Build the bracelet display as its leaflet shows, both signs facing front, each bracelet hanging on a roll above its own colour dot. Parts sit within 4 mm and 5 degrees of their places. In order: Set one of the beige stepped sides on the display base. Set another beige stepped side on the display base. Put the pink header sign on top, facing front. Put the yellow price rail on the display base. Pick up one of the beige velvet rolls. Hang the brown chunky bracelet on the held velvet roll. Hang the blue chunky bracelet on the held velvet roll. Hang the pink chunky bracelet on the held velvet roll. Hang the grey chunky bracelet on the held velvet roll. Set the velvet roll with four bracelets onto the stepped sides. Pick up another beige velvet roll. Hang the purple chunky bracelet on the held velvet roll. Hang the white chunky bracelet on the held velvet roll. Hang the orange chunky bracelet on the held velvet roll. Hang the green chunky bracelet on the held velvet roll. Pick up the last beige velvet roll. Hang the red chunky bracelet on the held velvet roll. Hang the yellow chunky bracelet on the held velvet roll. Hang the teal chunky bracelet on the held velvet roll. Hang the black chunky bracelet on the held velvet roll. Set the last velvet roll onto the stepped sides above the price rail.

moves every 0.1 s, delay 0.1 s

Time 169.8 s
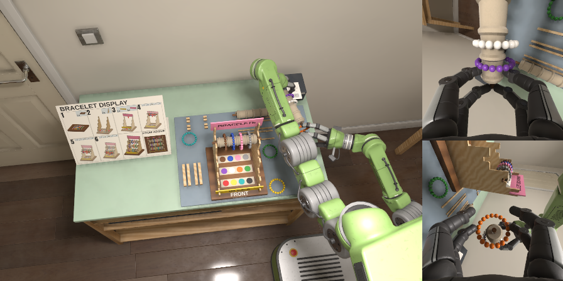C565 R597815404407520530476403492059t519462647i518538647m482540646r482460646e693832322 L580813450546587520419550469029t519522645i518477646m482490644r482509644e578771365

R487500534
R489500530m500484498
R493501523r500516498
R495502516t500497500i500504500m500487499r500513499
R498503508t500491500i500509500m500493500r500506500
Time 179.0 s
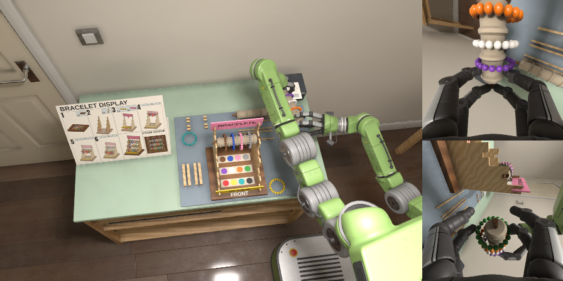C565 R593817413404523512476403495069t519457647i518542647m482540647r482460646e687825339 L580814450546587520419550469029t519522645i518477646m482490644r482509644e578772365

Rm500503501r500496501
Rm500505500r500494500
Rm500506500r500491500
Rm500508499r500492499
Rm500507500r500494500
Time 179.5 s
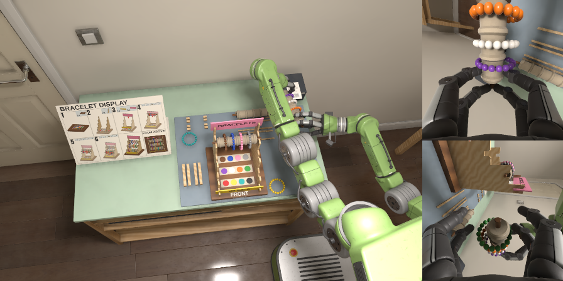C565 R593817414404523513476403495089t519448647i518553647m482545647r482453647e687825339 L580814450546587520419550469029t519522645i518477646m482490644r482509644e578772365

Rm500506500
Rm500503500r500498500
R502499499
R504498499
R508497498
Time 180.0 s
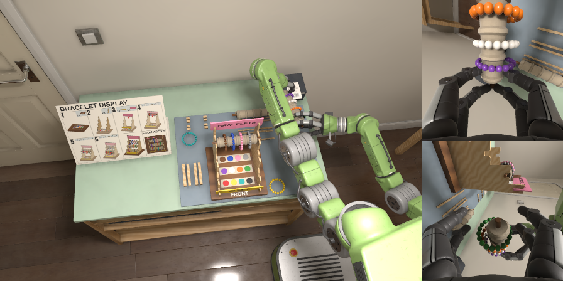C565 R593817414404523513476403495089t519448647i518553647m482553647r482447647e687825339 L580814450546587520419550469029t519522645i518477646m482490644r482509644e578772365

R512496497
R519495497 Lr501477488
R526493496t500503500i500498500m500499500r500501500
R534493496t500505500i500496500m500496500r500504500
R540493496499500500500
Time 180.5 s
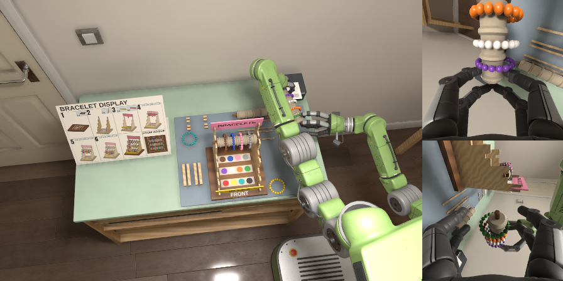C565 R601815413404523513476403495089t519448647i518553647m482553647r482447647e690826337 L580814450546587520419550469029t519522645i518477646m482490644r482509644e578772365

R541496499i500496500m500496500r500504500 L500495496500498499500
R536499503t500503500i500492500m500492500r500508500 L498490492501496498500
R526500504t500497500i500499500m500499500r500501500e505499502 L494482487502493497500e497508487
R517500503501499500500t500501500i500495500m500495500r500505500 L492476482502489495500
R508500501t500500499i500502500m500502500r500498500 L489471478503487494500
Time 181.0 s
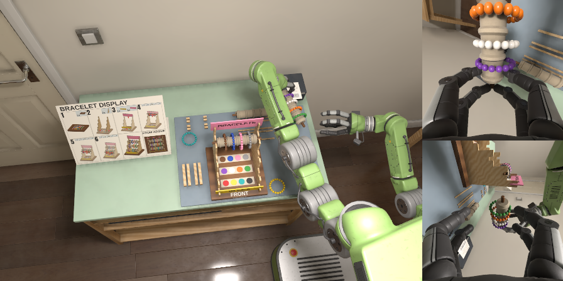C565 R619814413404523513476403496076t519453647i518545647m482545647r482454647e696827335 L579810447546585525422552465029t519522645i518477646m482490644r482509644e578774362

L487469476503486493500
L487469474504486493500
L487471473504486494500
R501499499 L485474472503486495500
L484475470503486495500
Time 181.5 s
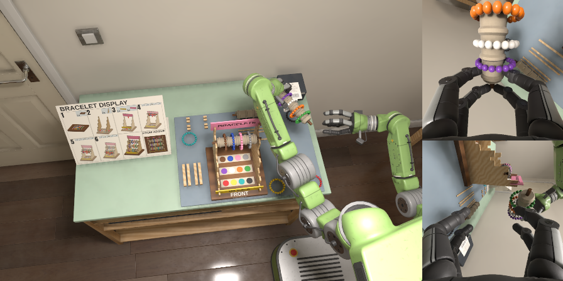C565 R621814414404523512476403495078t519453646i518547647m482547647r482453647e697827335 L572795436546578543439563452029t519522645i518477646m482490644r482509644e577777347

L483478468504486495500
L482481467504486496500
L481485466504486496500
L480488465504486496500
L479492464503486497500
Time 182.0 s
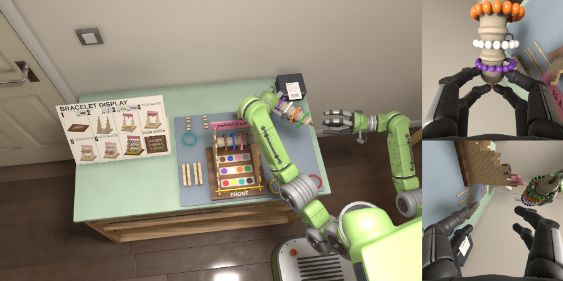C565 R621814414404523512476403495078t519453646i518547647m482547647r482453647e697827335 L562784420538570560458571443029t519522645i518477646m482490644r482509644e578781330

L479496464503487498500
Re500505501 L478500464503488498500
L477503464503488498500
L477506464502488498500
L477508465502489499500
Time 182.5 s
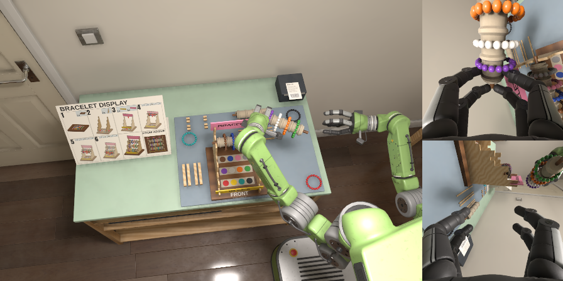C565 R621814414404523512476403495078t519453646i518547647m482547647r482453647e697827336 L548783400523564573477577440029t519522645i518477646m482490644r482509644e579793315

L476512466502489499500
L477515467502490499500
L477517468501490499500
L477519470501490500500
L477523473501491500500
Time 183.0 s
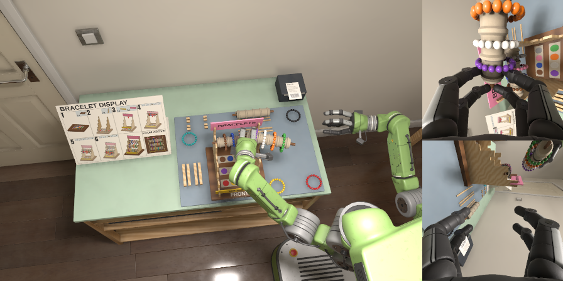C565 R621814414404523512476403495078t519453646i518547647m482547647r482453647e697827336 L536789384510561578488579440029t519522645i518477646m482490644r482509644e582799307

L477525475502491500500
L478527478501491500500
L478530482501492500500
L479532488501492500500
L480534492501492500500
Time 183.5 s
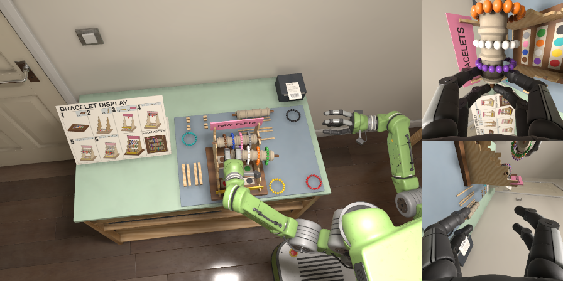C565 R621814414404523512476403495078t519453646i518547647m482547647r482453647e697827336 L523804372497559581498581441029t519522645i518477646m482490644r482509644e586808301

L484532497501493500500
L488527500500494500500
L492519502500496500500
L496511502500497500500
L499504501
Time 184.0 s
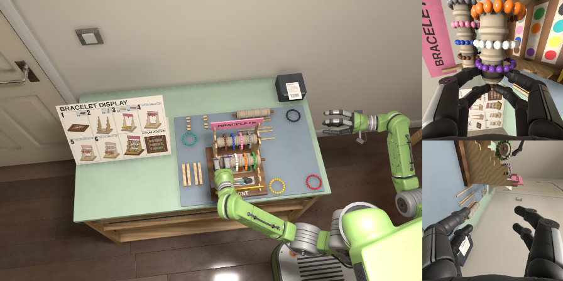C565 R621814414404524513476403495078t519453646i518547647m482547647r482453647e697827336 L514819371488558580504581442029t519522645i518477646m482490644r482509644e588815300

hold
L501498499
hold
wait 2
L501499499501500499500
L501499500
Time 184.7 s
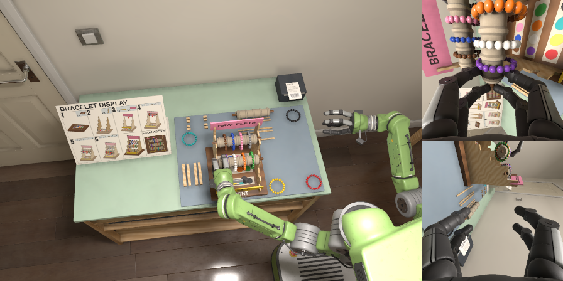C565 R621814414404523513476403495078t519453646i518547647m482547647r482453647e697827336 L513821372487558580505581442029t519522645i518477646m482490644r482509644e588816300

hold
hold
hold
L502499500
L502501501
L502502502
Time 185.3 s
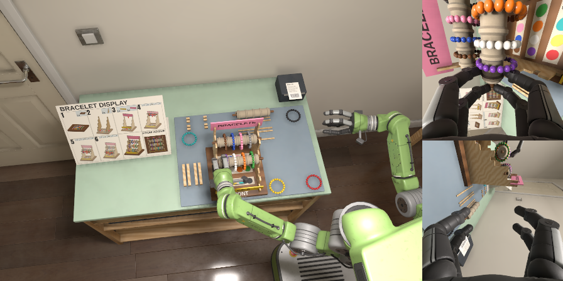C565 R621814414404523513476403495078t519453646i518547647m482547647r482453647e697827336 L513821372487558581506581442029t519522645i518477645m482490644r482509644e588816300

L502503503
L502503503
L501503503
L501502503
L501503503i501540478m501525486r501477488
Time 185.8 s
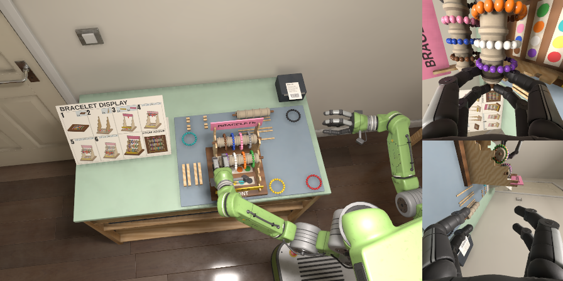C565 R621814414404523513476403495078t519453646i518547647m482547647r482453647e697827336 L513823374487558581506581442029t519522645i518477645m482490644r482509644e588817300

L501503503
L501503503
L501503503
L501503503
L501502503
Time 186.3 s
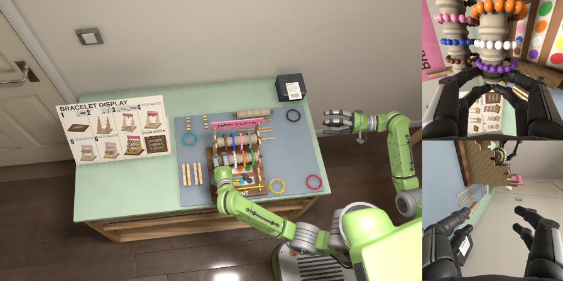C565 R621814414404523513476403495078t519453646i518547647m482547647r482453647e697827336 L513826376487558581506581442029t519522645i518477646m482490644r482509644e588818301

L500502503
L500503501
L501504500501500499500
L501505499
L501505499
